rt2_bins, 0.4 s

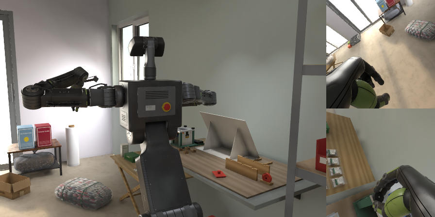R 542 -392 146, 2 2 -100, 73 -69 0, 15, tips 14 32 124, 25 61 125, 6 64 125, -10 43 56, -22 42 51. L 330 329 352, 0 0 -100, -94 -34 0, 9, tips 15 -29 124, 15 -64 125, 7 -44 74, -10 -40 66, -22 -39 60. Base. Camera -1270 533 571, 90 -42 -14, -42 -91 0

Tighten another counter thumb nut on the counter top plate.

0 127 127 128 128 129 116 254 128 128 128 128 128 128 128 128 128 128 128 128 128 128 128 128 128 128 128 128 128 230 128 128 128 128 128 128 128 128 128 128 128 128 128 128 128 128 128 128
